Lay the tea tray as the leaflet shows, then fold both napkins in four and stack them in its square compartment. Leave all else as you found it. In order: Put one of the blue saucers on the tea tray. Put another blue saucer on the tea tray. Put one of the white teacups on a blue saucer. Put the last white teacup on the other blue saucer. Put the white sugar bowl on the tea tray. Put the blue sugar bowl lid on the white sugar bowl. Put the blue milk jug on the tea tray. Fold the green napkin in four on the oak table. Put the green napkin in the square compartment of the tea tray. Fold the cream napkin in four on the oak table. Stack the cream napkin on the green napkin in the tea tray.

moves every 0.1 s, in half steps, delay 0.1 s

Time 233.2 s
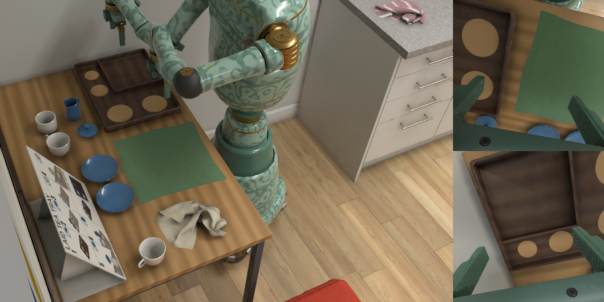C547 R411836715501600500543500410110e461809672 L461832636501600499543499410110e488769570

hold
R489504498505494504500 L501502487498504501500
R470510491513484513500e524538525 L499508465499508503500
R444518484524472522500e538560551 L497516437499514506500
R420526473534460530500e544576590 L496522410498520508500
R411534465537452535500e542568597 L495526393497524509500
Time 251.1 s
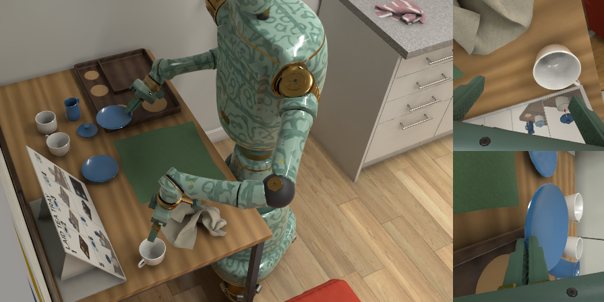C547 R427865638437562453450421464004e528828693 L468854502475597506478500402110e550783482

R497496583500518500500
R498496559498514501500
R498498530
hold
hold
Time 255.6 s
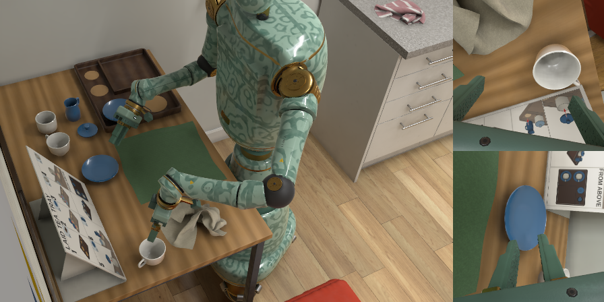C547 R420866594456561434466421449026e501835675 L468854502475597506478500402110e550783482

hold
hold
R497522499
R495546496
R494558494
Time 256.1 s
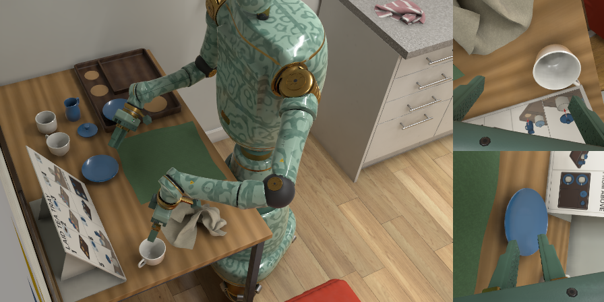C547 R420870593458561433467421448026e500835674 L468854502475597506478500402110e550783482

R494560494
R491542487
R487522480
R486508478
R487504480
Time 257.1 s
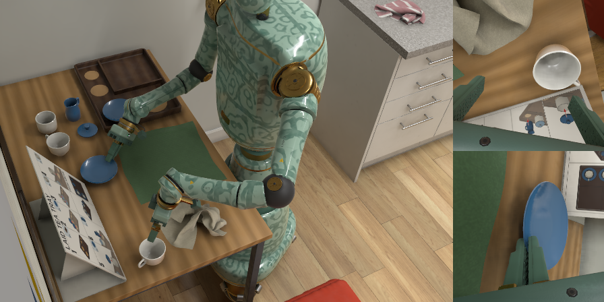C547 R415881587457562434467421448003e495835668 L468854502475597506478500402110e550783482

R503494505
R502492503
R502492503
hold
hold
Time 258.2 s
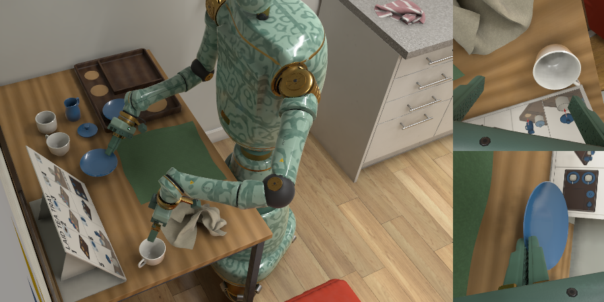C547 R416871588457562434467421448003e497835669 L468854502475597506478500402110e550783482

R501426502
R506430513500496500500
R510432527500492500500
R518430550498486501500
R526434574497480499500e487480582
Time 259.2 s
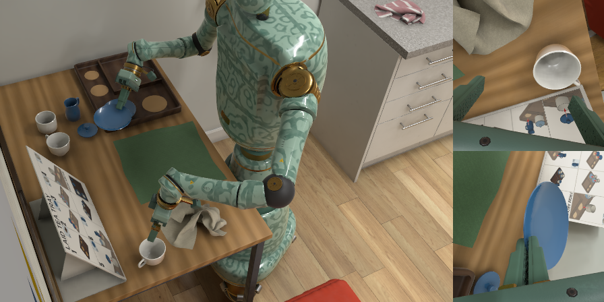C547 R426840616474562425480421442003e495825700 L468854502475597506478500402110e550783482

R538500614500472500500e536446577
R538502614500472500500e535448565
R538502614500474500500e535450554
R536510610500474500500e529458541
R534522604499474498500e521466529
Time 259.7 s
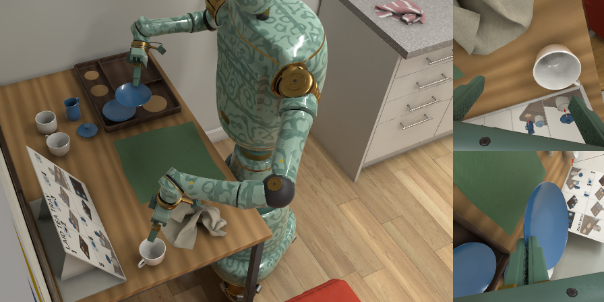C547 R437840647495562421497421439003e506810720 L468854502475597506478500402110e550783482

R530540595499478498500e515478516
R527560585500480500500e509492506
R524578577500482500500e501504497
R520586568502484499500e493512490
R517570551503490501500
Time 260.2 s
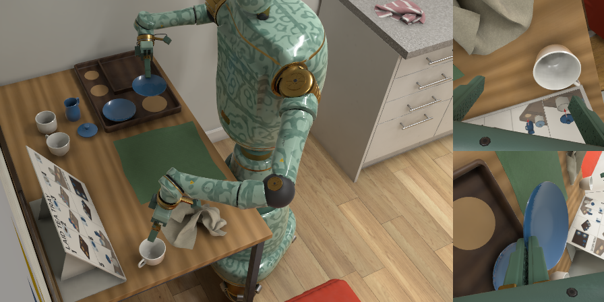C547 R446853672512561421509421440003e509806723 L468854502475597506478500402110e550783482

R513550535501494502500
R508526519500496500500
hold
hold
hold
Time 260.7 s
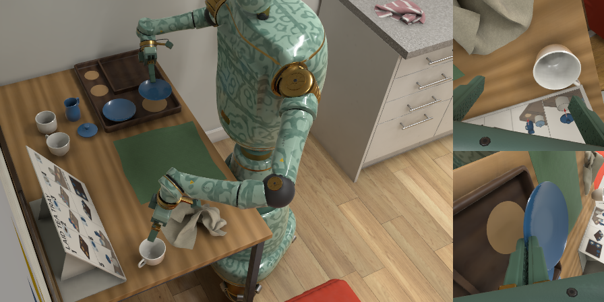C547 R448864680517561423513421440003e508808722 L468854502475597506478500402110e550783482

R498516504
R495536508
R494548509
R494550509
R499544506
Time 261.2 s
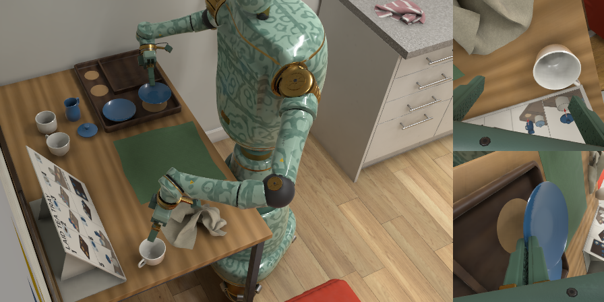C547 R447871681517561423513421441003e505811719 L468854502475597506478500402110e550783482

R501534502
R500526500
R500520500
hold
R502502499503500501511
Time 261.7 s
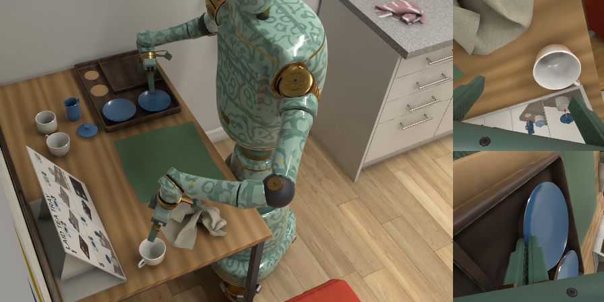C547 R447880682517561422513421441003e502815715 L468854502475597506478500402110e550783482

R501498497
R502494496501502502515
R502496496
R501498497500500500500
hold
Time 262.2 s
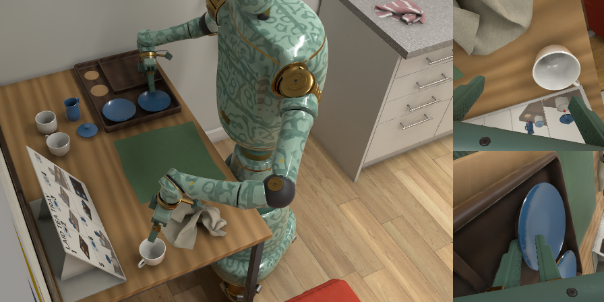C547 R447879681516561423513421440020e503815715 L468854502475597506478500402110e550783482

R501498497
hold
hold
R498490516 L502504489500490493500
R495476532 L505512478499476484500
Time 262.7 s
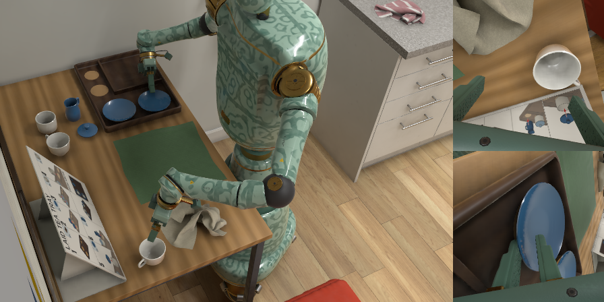C547 R447879680517561423513421440020e503815715 L468854502475597506478500402110e550783482

R492460539e495478522 L507520467498464475500
R492444536e501470528 L509522459498458471500
R496434524503496501500e507462533 L508518464500462474500
R504432502507490503500e513462532 L508512476501472480500
R517450456513482508500e522480519 L504506488501486490500
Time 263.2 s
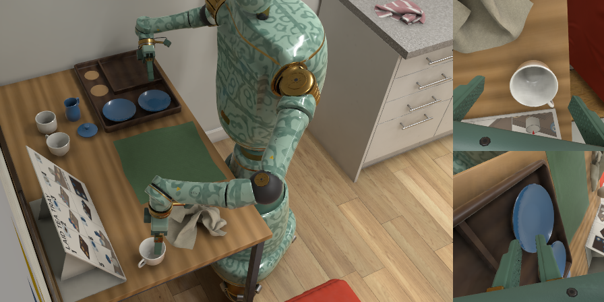C547 R446867689517563424514422439020e503807722 L470859493495600500510500400110e541783485

R527470416519476514500e524498504
R531484394519474519500e516512492 L502500499
R530490388520472523500e505518485
R529494386519472526500e494524480
R527494384517472527500e483530473
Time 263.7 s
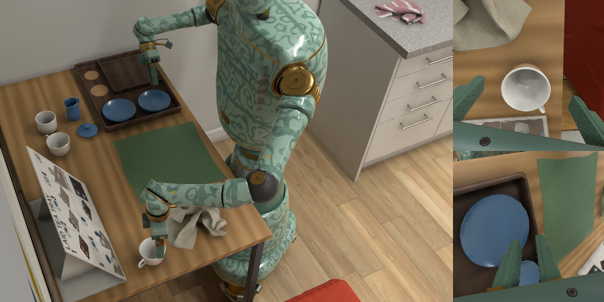C547 R452859668521577440538437432020e508807723 L470859491500600500516500401110e539783486

R526494385517472527500e469534467
R524494387517472527500e456536457
R524496387517472527500e445540445
R524494387519472529500e442546428
R523492385517470530500e441550409
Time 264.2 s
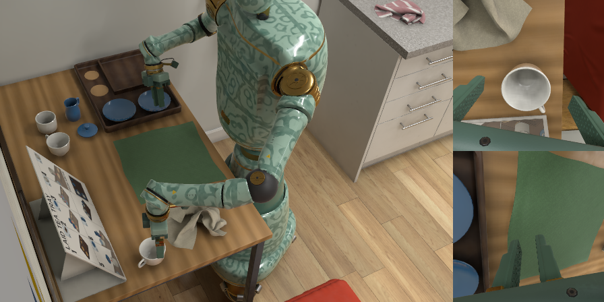C547 R459858636513591461569463438020e498816712 L470859491500600500516500401110e539783486

R523492385514472529500e449550395
R522492388511474528500e463546388
R520492394509476528500e477536388
R515492416505482523500e490524411
R511494443503488515500
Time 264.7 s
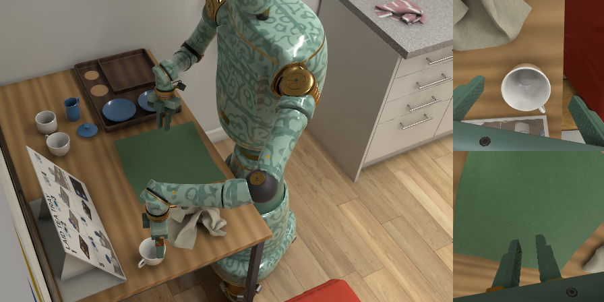C547 R464856605495597475589493456020e486829684 L470859491500600500516500401110e539783485

R506496472500492507500
R503498493
hold
hold
hold
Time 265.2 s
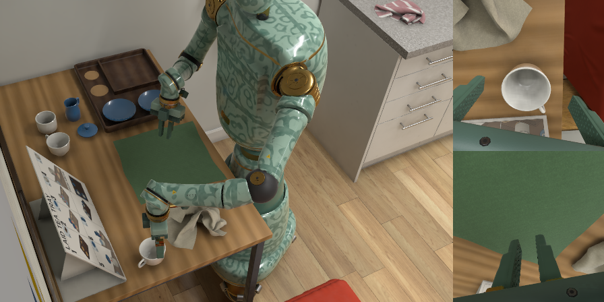C547 R466855597490597476592500461020e485831676 L470859491500600500516500401110e539783485

hold
L500500500
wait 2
L492516498
L483534496500502500500
L479548497
L479552497500502500500
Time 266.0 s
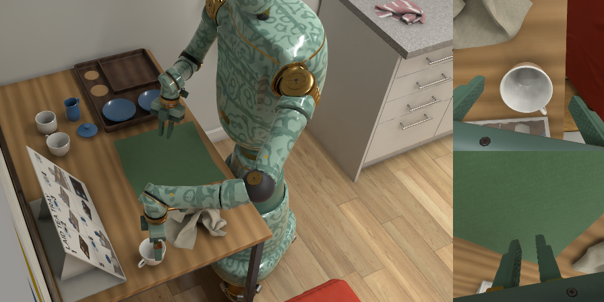C547 R466855597490597476592500461020e485831676 L468863491500600500515500401110e536785487

L487550499
L494544499
L498540501498500501500
L498534501
L502522499
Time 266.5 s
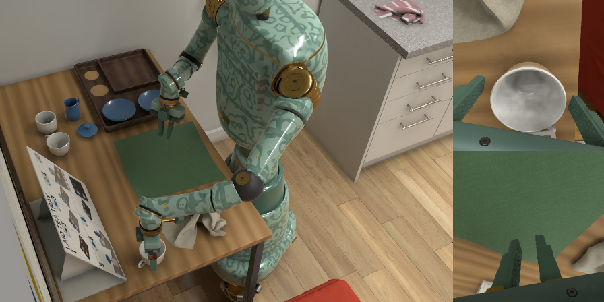C547 R466855597490597476592500461020e485831676 L465877490500600500514500401110e531792494

L501508502498500501460
L500502500498500501460
L500500500500500500460
L500500500500500500490
L500500500500500500490
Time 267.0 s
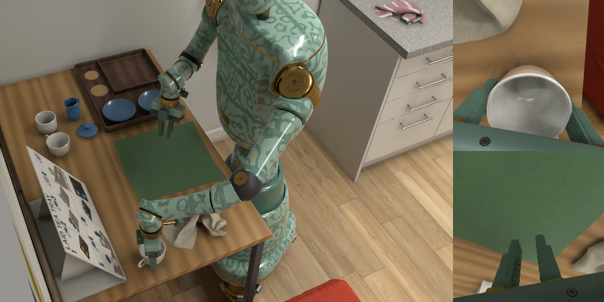C547 R466855597490597476592500461020e485830676 L465880490500600500514500401080e530794495

L502500499500500500490
hold
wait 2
L500478500
L500454500
L498434501
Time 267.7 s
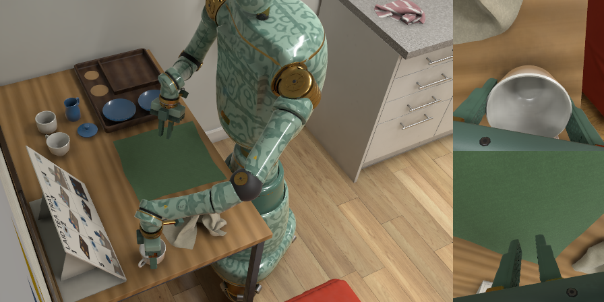C547 R466856597490597476592500461020e485831676 L465878490500600500514500401080e531793494

L502426503
L508418505
L517418508502498499500e525454469
L545428521e545454463
L568440532502498499500
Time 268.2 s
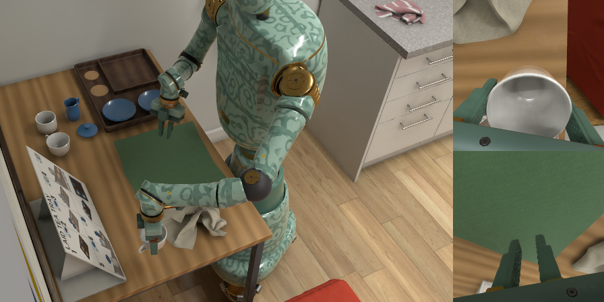C547 R466856597490597476592500461020e485831676 L467858491500600499515500401080e536783487

L563454528
L546466520
L524482511
hold
L501498502500500500500
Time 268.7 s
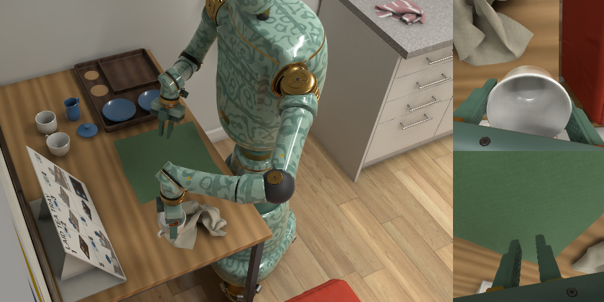C547 R466855597490597476592500461020e485831676 L480847497500600500516500401080e549776480

hold
L500498500
hold
B501498493
B502494480
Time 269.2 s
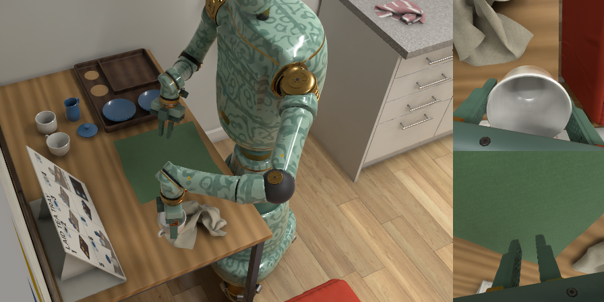C547 R466855597490597476592500461020e485831676 L480847497500600500516500401080e549776480

B502490467
B503487455
B504483445
B504481438
B504479431
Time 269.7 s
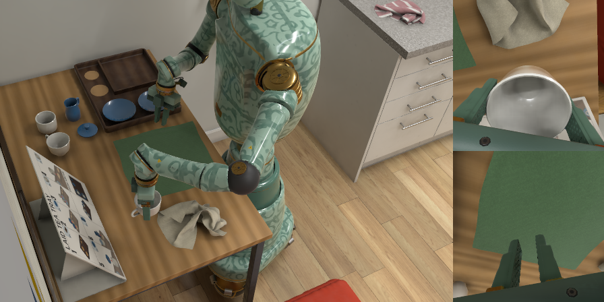C547 R460855617486597478585500447020e490831689 L457847516500600500499500400080e526776487

B504478428
B504478427
L501498502 B505479430
B505481435
B504483442
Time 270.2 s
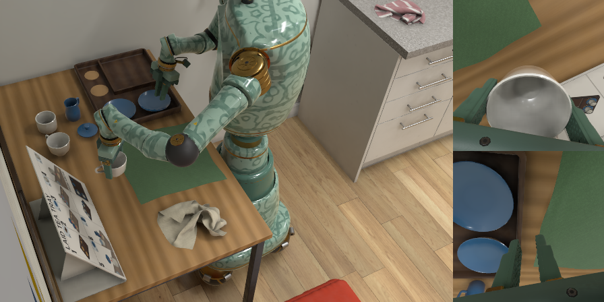C547 R457855652481597482567500426020e506831713 L428847555500600500472500404080e486776508

B503485453
R502498499 B502489464
B501493477
B501497490
B502498491
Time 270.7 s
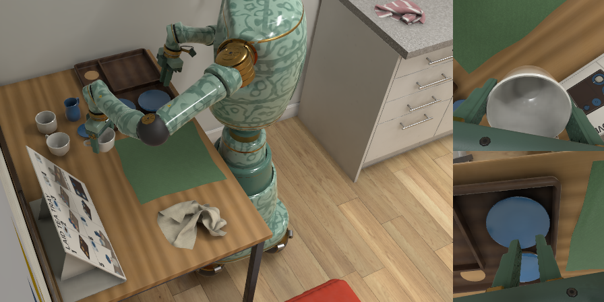C547 R460855670478596485556500417020e519831725 L417847578500600500459500409080e465776526

B505496481
B508493468
B510491456
B512489445
B514487436
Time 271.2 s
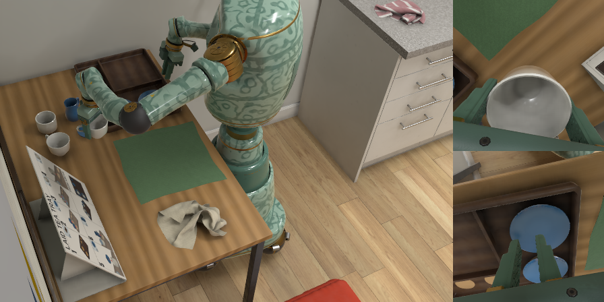C547 R461855683477597488546500411020e525831730 L407847597500600500449500414080e452776537

B515485431
B516484428
B516484428
B515485431
B514487437
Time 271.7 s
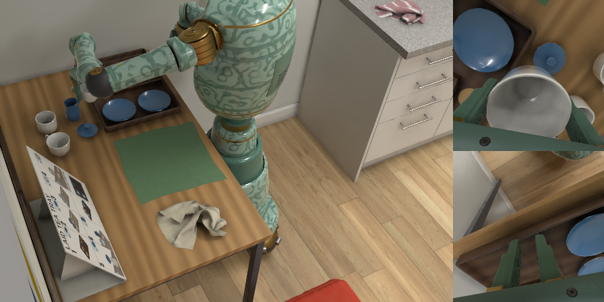C547 R469856712475597494521500402020e543831740 L394847643500600500428500431080e422776573

B512488444
B510490455
B507493467
B504496481
hold
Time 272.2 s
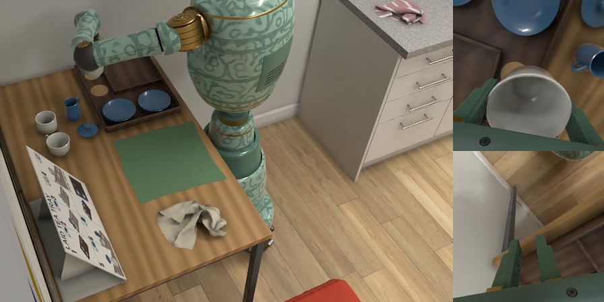C547 R479856729474597499503500400020e558831744 L393847675500600500417500445080e407776604

hold
hold
hold
L511508488500512500500
L520520473500526500500
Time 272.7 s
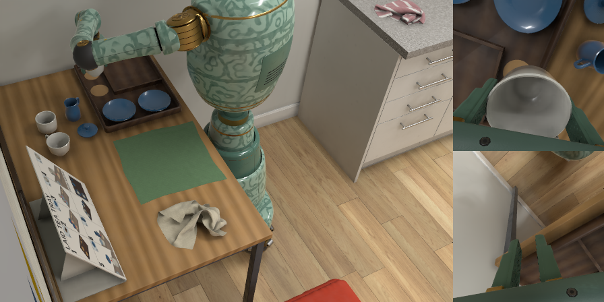C547 R479855730474597499503500400020e559831744 L394847675500600500416500446080e406776606

L533530455500540500500
L546534442500552500500
L553532435498560501500
L554530432498562501500
L554530432500560500500
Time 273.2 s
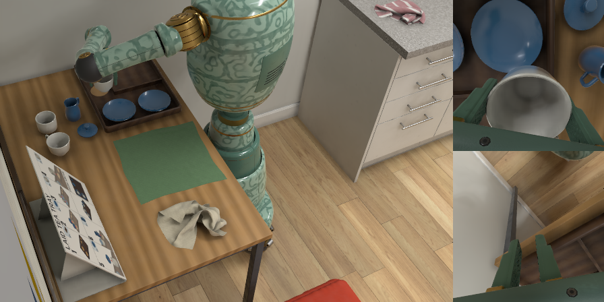C547 R479855729474597499503500400020e558831744 L405856660500600500401500490080e410778594

L550526437500556500500
L538518452497544499500
L525512469497528499500
L512506485500514500500
hold
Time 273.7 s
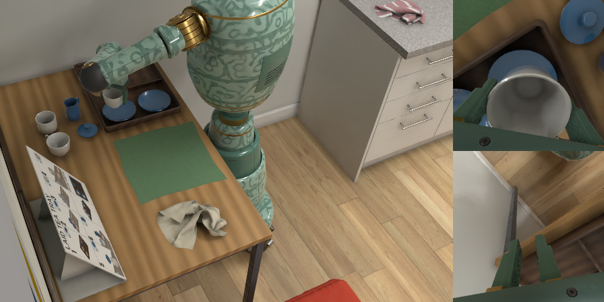C547 R479855729474597499503500400020e558831744 L415862647500600500405500530080e415778582

hold
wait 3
L501498502
hold
hold
hold
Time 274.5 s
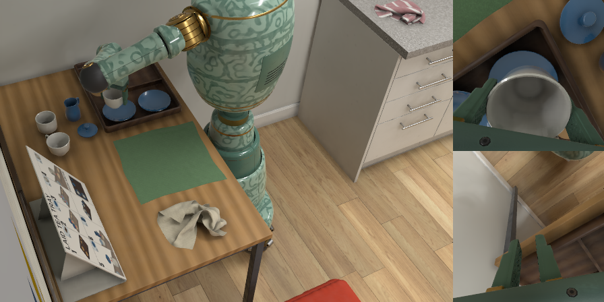C547 R479855729474597499503500400020e558831744 L415862647500600500405500531080e416778581

L506512513
L511528524
L512540526
L510544522
L506540513
